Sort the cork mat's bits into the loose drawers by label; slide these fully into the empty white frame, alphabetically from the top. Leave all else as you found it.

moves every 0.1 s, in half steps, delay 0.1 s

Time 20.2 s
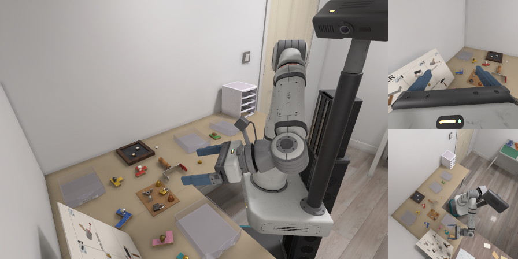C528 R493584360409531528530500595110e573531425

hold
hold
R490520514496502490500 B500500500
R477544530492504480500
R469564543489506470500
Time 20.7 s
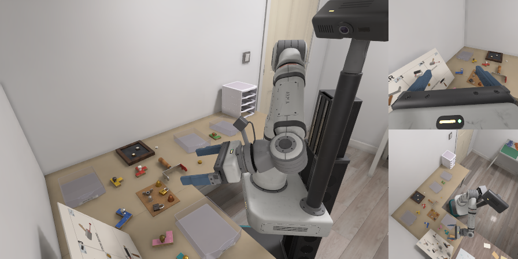C528 R492586360410533529530500595110e572531425

R469572549489506468500
R469576555487508466500
R467580559487508468500
R463580563489508472500
R463578565492508478500
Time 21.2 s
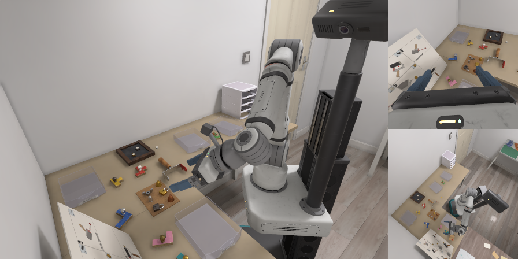C528 R483604373424558529536501593110e571530429

R463576569494508484500
R463572571496508488500
R460568573496508492500
R458566573498508494500
R460564575
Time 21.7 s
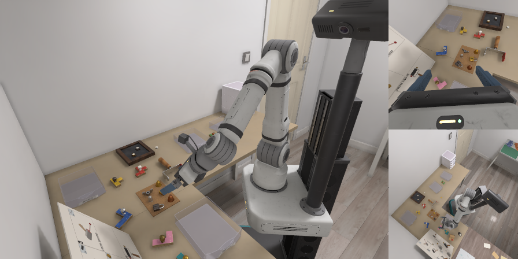C528 R473623391435570530542500591110e566531429

R462560575500504500500
R467554569500504500500
R471548563500504500500
R477540552500504500500
R483530542
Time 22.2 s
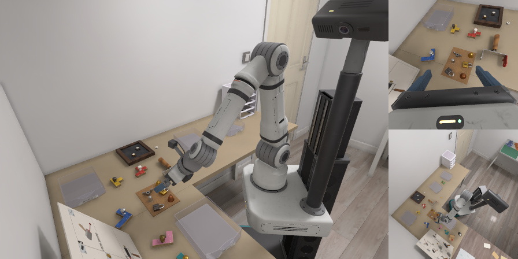C528 R464638409438571532546500589110e558532427

R492516524
hold
R500500500
hold
hold
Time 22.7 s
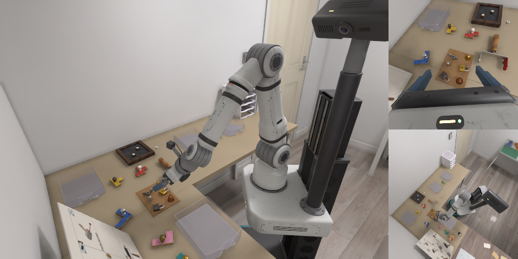C528 R462642414438571533547500588110e555533427

hold
R506522506496498494460
R508546512494498488460
R512562518492498486460
R512562516492498486460
